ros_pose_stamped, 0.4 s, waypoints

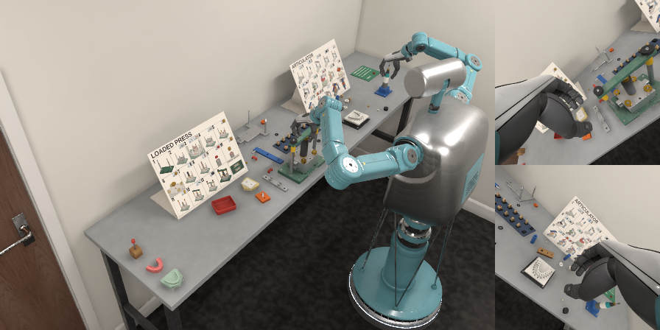R 427 -352 297, 0 0 -100, 100 0 0, 28, tips 15 25 124, 23 69 125, 7 68 126. L 444 315 291, 0 -1 -100, -100 -1 0, 38, tips 16 -20 124, 24 -73 125, 6 -73 125. Base. Camera -358 1575 1388, 50 -57 -64, -75 -66 0
right_pose: {position: {x: 0.4269, y: -0.3525, z: 0.2967}, orientation: {x: 0.706, y: 0.708, z: 0.000, w: 0.001}}
right_gripper: {position: 0.0279}
right_thumb: {thumb_x: 0.0151, thumb_y: 0.0254, thumb_z: 0.1243}
right_index: {index_x: 0.0234, index_y: 0.0686, index_z: 0.1253}
right_middle: {middle_x: 0.0067, middle_y: 0.0681, middle_z: 0.1257}
left_pose: {position: {x: 0.4441, y: 0.3149, z: 0.2912}, orientation: {x: 0.711, y: -0.703, z: 0.005, w: 0.003}}
left_gripper: {position: 0.0380}
left_thumb: {thumb_x: 0.0156, thumb_y: -0.0204, thumb_z: 0.1239}
left_index: {index_x: 0.0240, index_y: -0.0733, index_z: 0.1252}
left_middle: {middle_x: 0.0061, middle_y: -0.0734, middle_z: 0.1250}
base: {forward: 0.0000, left: 0.0000, turn_left: 0.000}

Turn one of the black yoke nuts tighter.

right_pose: {position: {x: 0.4270, y: -0.3526, z: 0.2966}, orientation: {x: 0.706, y: 0.708, z: 0.000, w: 0.001}}
right_gripper: {position: 0.0280}
right_thumb: {thumb_x: 0.0153, thumb_y: 0.0255, thumb_z: 0.1243}
right_index: {index_x: 0.0234, index_y: 0.0687, index_z: 0.1253}
right_middle: {middle_x: 0.0067, middle_y: 0.0680, middle_z: 0.1257}
left_pose: {position: {x: 0.4314, y: 0.3506, z: 0.2968}, orientation: {x: 0.706, y: -0.708, z: -0.001, w: 0.002}}
left_gripper: {position: 0.0378}
left_thumb: {thumb_x: 0.0154, thumb_y: -0.0205, thumb_z: 0.1239}
left_index: {index_x: 0.0240, index_y: -0.0731, index_z: 0.1251}
left_middle: {middle_x: 0.0061, middle_y: -0.0740, middle_z: 0.1249}
base: {forward: 0.0000, left: 0.0001, turn_left: 0.000}
